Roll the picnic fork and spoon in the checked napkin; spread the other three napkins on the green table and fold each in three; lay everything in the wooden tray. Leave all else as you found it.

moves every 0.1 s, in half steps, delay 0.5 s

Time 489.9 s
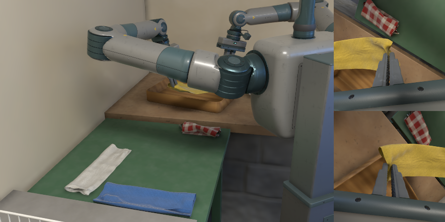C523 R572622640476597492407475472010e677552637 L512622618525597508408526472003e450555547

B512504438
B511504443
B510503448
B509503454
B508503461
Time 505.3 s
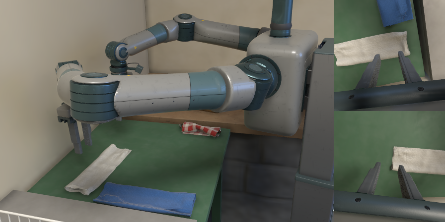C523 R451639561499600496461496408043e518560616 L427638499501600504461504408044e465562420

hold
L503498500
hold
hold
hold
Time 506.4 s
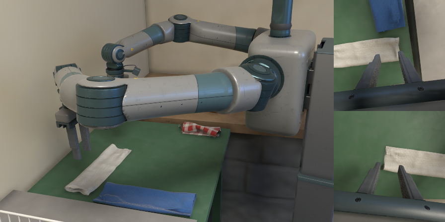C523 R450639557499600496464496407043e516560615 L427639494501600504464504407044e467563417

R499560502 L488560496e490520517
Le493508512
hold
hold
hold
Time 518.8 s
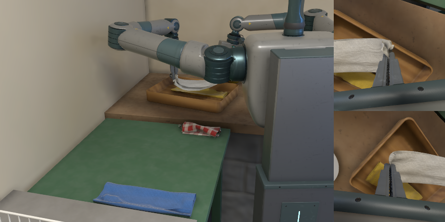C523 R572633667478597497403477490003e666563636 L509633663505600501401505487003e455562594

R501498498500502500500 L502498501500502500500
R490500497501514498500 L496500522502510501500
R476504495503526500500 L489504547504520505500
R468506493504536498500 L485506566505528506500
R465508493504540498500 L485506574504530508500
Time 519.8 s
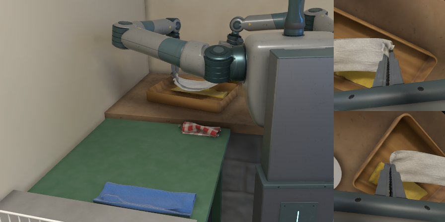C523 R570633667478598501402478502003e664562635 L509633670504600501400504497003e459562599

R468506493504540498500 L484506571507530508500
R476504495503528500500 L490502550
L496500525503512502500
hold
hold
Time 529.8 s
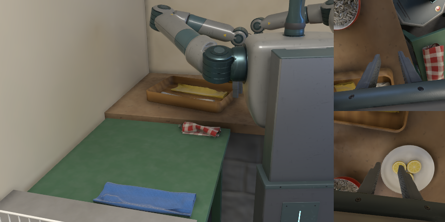C523 R612639677498600496549504587044e682552633 L577639616502600504451504413044e495551625

B499500558
B500500562
B500500567
B500500571
B499499574
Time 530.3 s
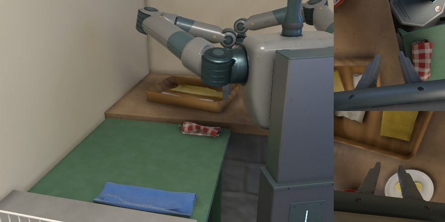C523 R586639676499600496535504594044e660552646 L562639611501600504465504406044e477551604

B500499577
B500500581
B500500583
B499500585
B499500587
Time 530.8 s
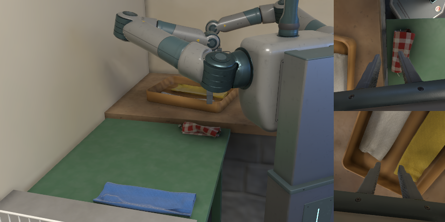C523 R548639668500600496511504599044e626552656 L540639598500600504489504401044e459551571

B500500588
B500500589
B500500589
B499500589
B499499588
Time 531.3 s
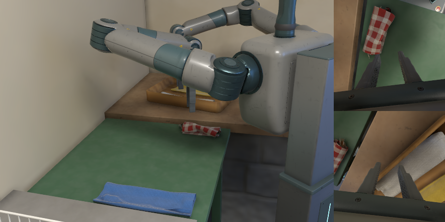C523 R509639648501600496485504599044e592552657 L520639578499600504516504401044e450551535

B500500587
B500500585
B500500583
B499499581
B500500579
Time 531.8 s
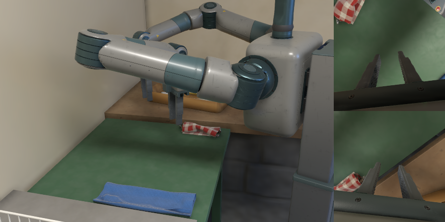C523 R469639606503600496451504587044e539552642 L503639545498600504549504413044e454551475

B500500575
B500500572
B499500568
R503498502499500502500 B499500563
B500500558
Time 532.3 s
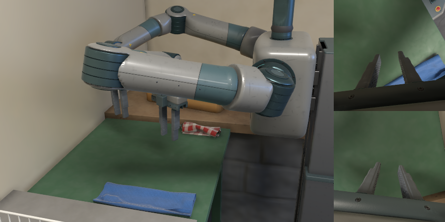C523 R449639566503600497429504570044e510552623 L499639517497600503571504430044e468551440

R503498502 B500500554
B500500549
B500499543
B500499537
B500500531
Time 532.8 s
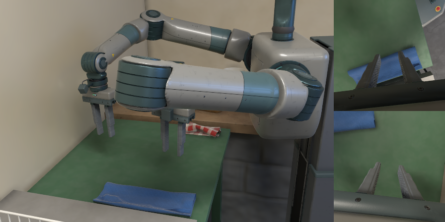C523 R441639522504600498412504548044e483552591 L503639488496600502588504452044e496551403

B500500525
B500500519
B500500513
B500500507
hold
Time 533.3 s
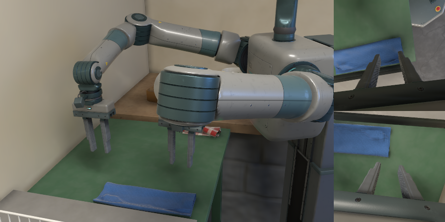C523 R442639496504600498406504533044e472552572 L508639472496600502594504467044e514551389

hold
R503502502 L503504502
R502528501 L504528498
R503558500 L506558495
R501584498 L506582492
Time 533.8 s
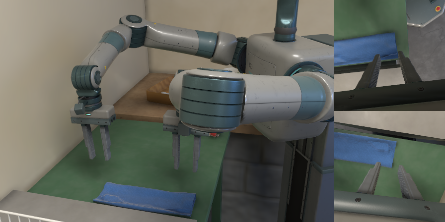C523 R443639487504600499404504528044e470552566 L511639467496600501596504472044e520551385

R500592497 L505590494e485570496
R501592498 L505592494e487570498
R503586500 L508586493e491564496
R503560500 L508560496
hold
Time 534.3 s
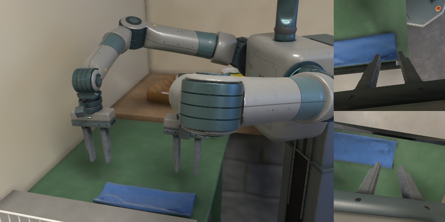C523 R444644487504600499404504528044e469557566 L511645467496600501596504472044e518557385

hold
L502500501
hold
hold
hold
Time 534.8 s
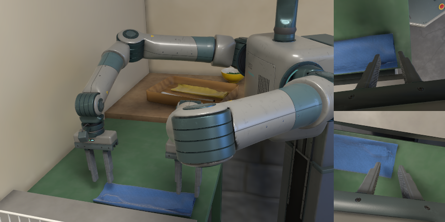C523 R443662487504600499404504528044e468566564 L512662465496600501596504472044e516568384

hold
hold
R504498498
L503498500
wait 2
R502498501
hold
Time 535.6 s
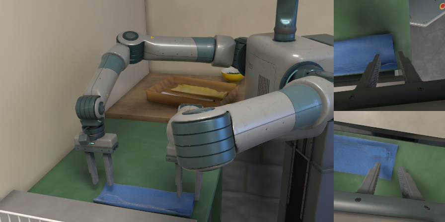C523 R443662487504600499404504528044e468566564 L512662465496600501596504472044e516569384

hold
R502520501 L502520504
R500542503 L502542504
R500554503 L502554504
R500548503 L500548500
R502530501 L500530500
hold
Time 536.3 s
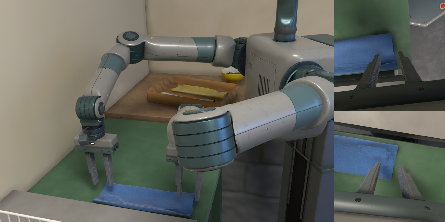C523 R443662486504600499404504528044e468566563 L512662465496600501596504472044e516569384

L503502502
hold
hold
hold
L502500501
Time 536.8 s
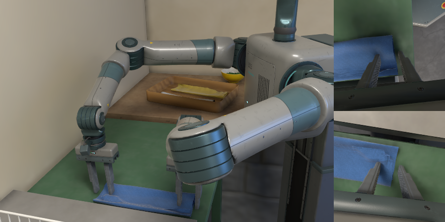C523 R443672486504600499404504528044e467572562 L512672465496600501596504472044e515576385

R503500502 L502502501
R503502502 L502504501
R503504502 L502506501
L502506501
R502504501
hold
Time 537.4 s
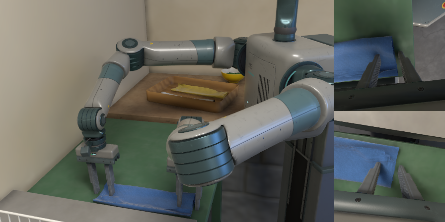C523 R443672486504600499404504528044e467572562 L512672465496600501596504472044e515577385

hold
hold
R502506501 L502504501
hold
hold
R503504502500500500460 L499504502500500500460
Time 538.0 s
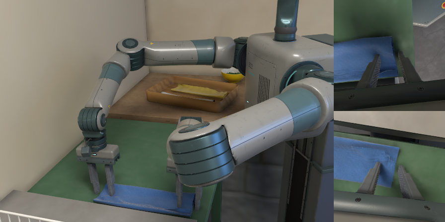C523 R443672486503600499404504529043e467573562 L512672465496600501596504472044e515577385

R507504500500500500460 L498504503500500500460
R510504500498500499460 L492504504500500500472
R509504502500500500493 L498504503
R510506500 L495504504
R513504500 L492504504
R513502500 L489504504
R513504500 L489504504
R513504500 L492504504
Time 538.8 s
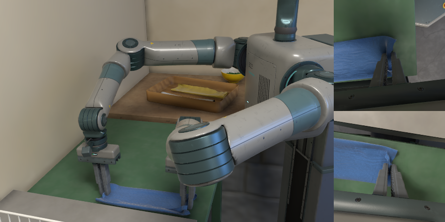C523 R444672486504600498404504528008e467572562 L511672465496600501596505472010e515577385

R511504498 L492504504
hold
hold
hold
hold
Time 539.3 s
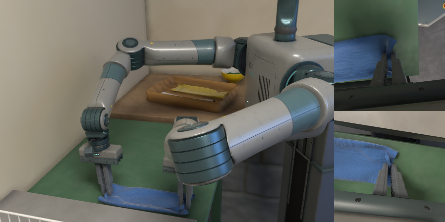C523 R446672485504600499404504529008e467572562 L509672466496600501596504472010e514577386

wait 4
R503502502 L499502502
R503500502500500497500 L500500503499502502500
R503492502499500492500 L500494503499502504500
R503484502497500488500 L502484501501500506500
R502476504496500485500 L502476501502500507500
R500470503495498486495 L504472501502500507500
R499464504495500486500 L505466504501500506500
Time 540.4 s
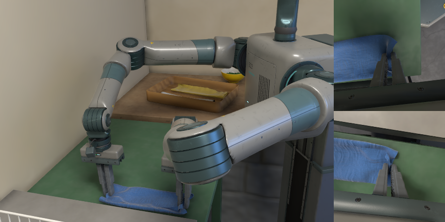C523 R447672485504600499404504529008e467572562 L508672466496600501596504472010e514577386

R498458506495500486500 L501460506501500506500
R497456508497500488500 L500454507
R497452508497500488500 L497452508
R496448509 L498448509e503460500
R496444512499500494500 L497444510e501454506
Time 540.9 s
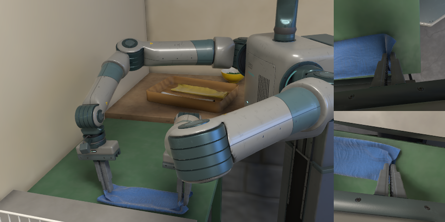C523 R447668485513599496405514528002e467573563 L508668466492600502595509471007e515574385

R495440514 L498442513e500450510
R498442513500500497500 L498444513
R498458509 L499460512
R501478506
L500492503
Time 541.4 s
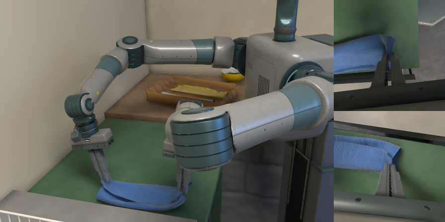C523 R446659487521598494406521528002e467571565 L507659468490599503595510471007e516569385

hold
hold
hold
hold
R504516498 L507516498
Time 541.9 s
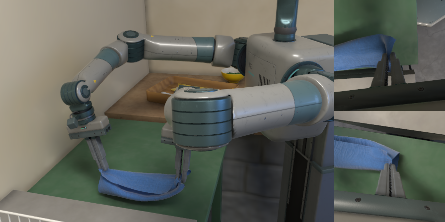C523 R445650489522597494407523528002e468566567 L506650470490599502595510471007e516560387

R506534495499500502500 L509536494
R509552492500500503500 L510550490
R509554492 L510554490
R509550494502500504500 L509550492
R508544496501500506500 L508546496
R508542499501500506500 L507540498500500500500
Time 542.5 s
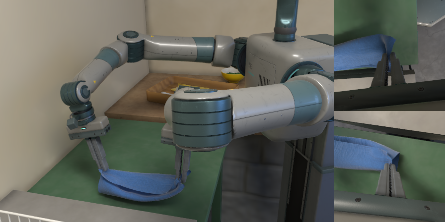C523 R445651488522597494407523528002e467566567 L507651469490599502595510471007e516561387

R508540499501500506500 L506540499500500497500e497530500
R506538499 L504540501e496528502
R503536500500500503500 L503538500e496528505
R502526501 L502526501e498522503
Le499508502
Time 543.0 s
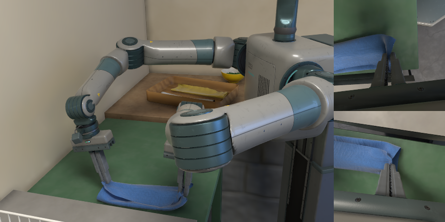C523 R447663487519598495406520528002e467573565 L508663467490600503595510471007e515571385

hold
hold
hold
hold
R502500501500500500520
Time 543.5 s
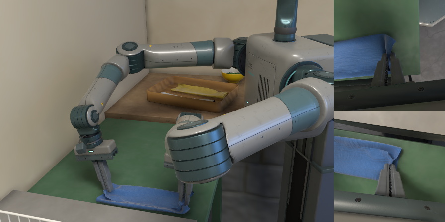C523 R447670486517598495406518528002e467576564 L508670467492600502595509471007e514576386

R499502502
hold
R495500504
R488500506500500503500
R478498509501500506500
R469496512502500507500
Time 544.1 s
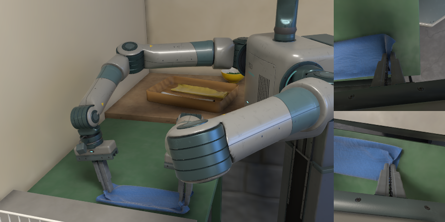C523 R447670486517598495406518528015e467576564 L509670467492600503595509471007e514575386

R463490512503502510500
R474482508503508510500
R489472504503514510500e501470496
R502466501503520510500
R507464500503522510500
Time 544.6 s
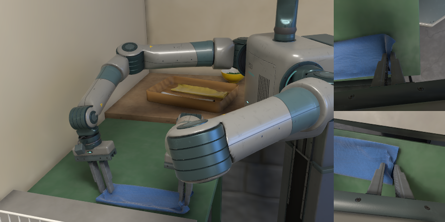C523 R444670487516599496405516528022e467577564 L509670467492600503595509471007e514575386

R507474500502516507500
hold
hold
R502498501
hold
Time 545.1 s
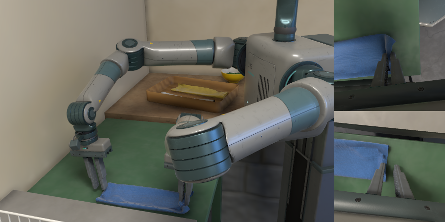C523 R440666488509600497407510536022e467570564 L509670467492600503595509471007e514575386

hold
R514492498500514503524
R523488492502526504500
R522488494504524505500
R515492496502514504500
hold
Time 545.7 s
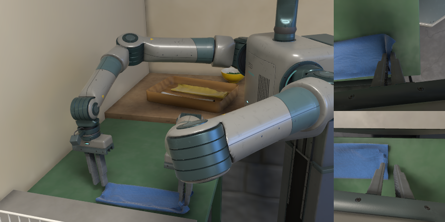C523 R441664488507600497409507541022e467568564 L509670467492600503595509471007e514575386

hold
hold
R507522498
R511542496
R511554496
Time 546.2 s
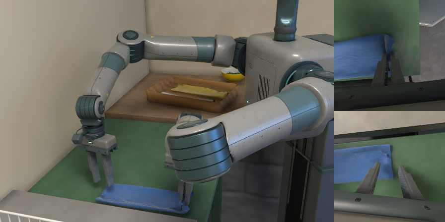C523 R444662487504600498414504552046e468565564 L509670467492600503595509471007e514575386

R507548498
R503532500
hold
R502502501
hold
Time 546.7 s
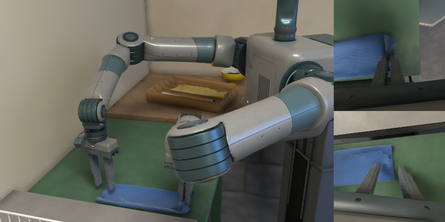C523 R445667486504600498415504552046e468567563 L509670467492600503595509471007e514575386

hold
hold
R503502502
hold
R503502502
R503504502
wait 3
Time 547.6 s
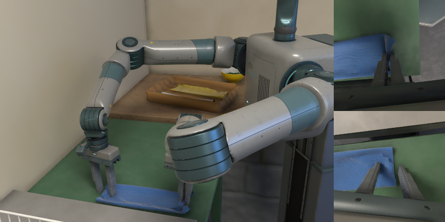C523 R445672486504600498415504552046e467571562 L509670467492600503595509471007e514575386

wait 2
R504504501501500498460
R506504499501500498460
R510502497500500497460
R508504499
R508506499
R510504497
R512504497
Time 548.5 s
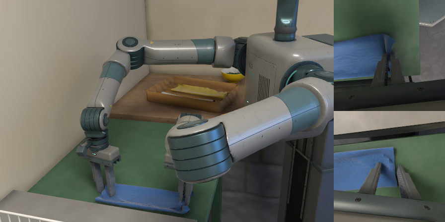C523 R445672486503600498415504552024e467571562 L509670467492600503595509471008e514575386

R512504497
R511502496
R510502497
R507504498500500500500
R506504499
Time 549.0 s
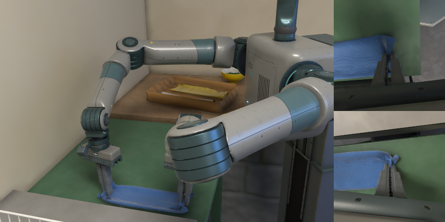C523 R446672485504600498415505552003e467571562 L508670467491600503595509471008e514576386

hold
hold
R504502501
hold
R504504501
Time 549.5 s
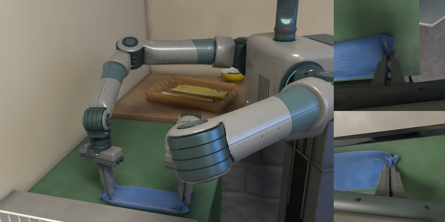C523 R448672484504600498415505552003e467571561 L509670467492600503595509471007e514576386

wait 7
R503494502498498496500 L502494501
R502486501495496494500 L503490502
R500478503493494490500 L502486504
R499472504493496490500 L502482504
R498464506493496490500 L502474504499500502500
R498458506493498490500 L501464506500500503500
R498452506493500490500 L501458506
R497450508494500491500 L500454507500500503500
R498450509496500492500 L501454508
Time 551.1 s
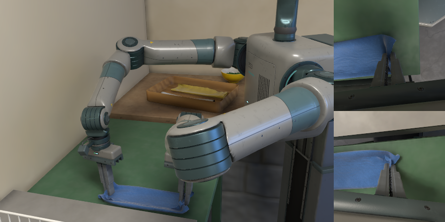C523 R448670484507600496414508550003e467571563 L509669467492600503595509471007e514575386

R498452509 L500454510
R497454510 L500454510
R497454510 L500454510
R499454512500500497500 L499454512
R500456510 L499458512e502462504
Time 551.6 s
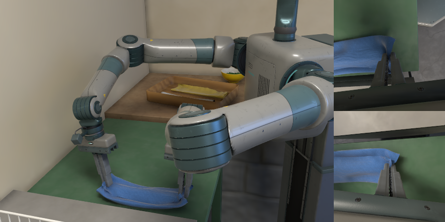C523 R447662485515599491414517549003e467570567 L508662468490599503595510471007e515570386

R500468507 L500470507e503472502
L502482504
hold
L502498501
R502498501
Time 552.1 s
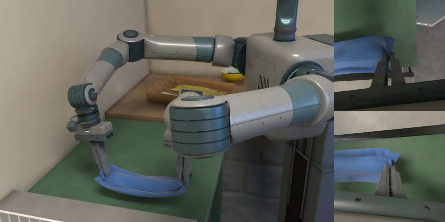C523 R446653487517598490415520548003e468566570 L508653470490599503595511471008e515563387

hold
hold
R500472503500506500500 L494472485500508500500
R499448504500510500500 L484448468500516497500
R498428503499514502500 L475430451500522497500
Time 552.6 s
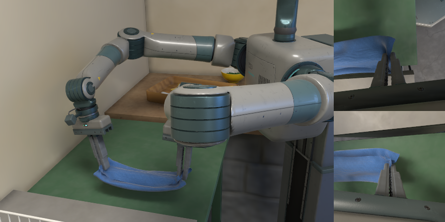C523 R446649488518598490415521548003e468564571 L508649471490599503595511471008e515559388

R500428500499516502500 L471430443500524497500
R499438494500522500500e507464498 L465438433498528499500
R498448489500530500500e506466492 L459448424498534499500
R500460483500536500500e506470489 L457456415497538498500
R503464480500540500500 L454464408497540498500
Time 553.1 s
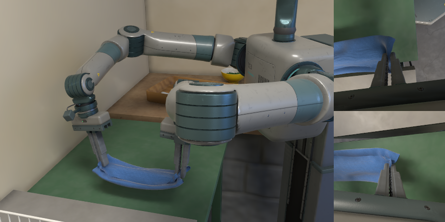C523 R445644488518598490417521551003e468562571 L506644468491600503594510466007e518557385

R504468478500540500500 L455466406498540499500
R503468480500538500500 L457470410497538500500
R504478485500526500500 L470478437497526500500e534502475
L484488468497514500500
hold
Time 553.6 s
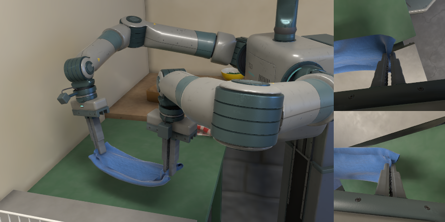C523 R445632485515598486430520568003e470553572 L497632450494600505582508443007e534553370

hold
hold
hold
hold
hold
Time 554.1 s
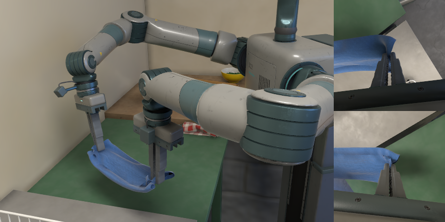C523 R445628482512598484443520580002e471549571 L490628438495600505571507430007e542554365

B500500498
B500500493
B500500486
B500500480
B500500475
B500500470
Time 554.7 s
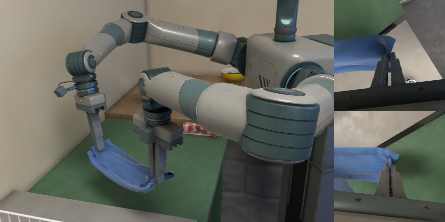C523 R445628482512598484443520580002e471549571 L490628438495600505571507430007e541554365

B500500464
B500500458
B501500453
B501500449
B500500445
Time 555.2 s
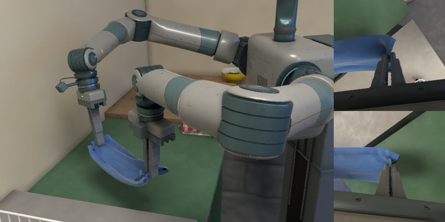C523 R444628493511598483448520583002e474549578 L486628446495600505566507425007e533554369

L502498501 B500500440
B500500435
B501500431
B500500428
B500500425
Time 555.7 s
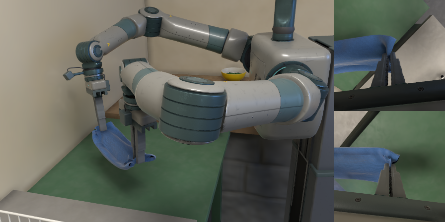C523 R442628523508598481465520591002e489549602 L475628469496600506551507414007e506554385

B500500422
B501500419
B501500416
B501500414
B500500413
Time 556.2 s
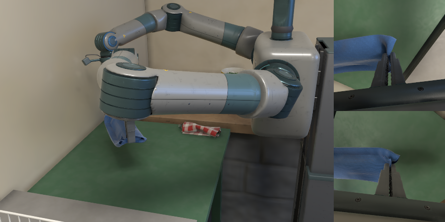C523 R449628563503598480489520597002e515549628 L467628502498600507528507404007e476554414

B500500412
B500500411
B501500411
B501500411
B501500411
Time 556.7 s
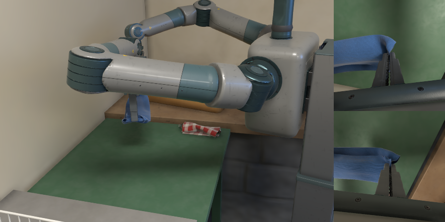C523 R471628607497598480519521596002e553549650 L469628544500600507498507400005e451554457

B500500411
B500500413
B500500414
B501500416
B501500418
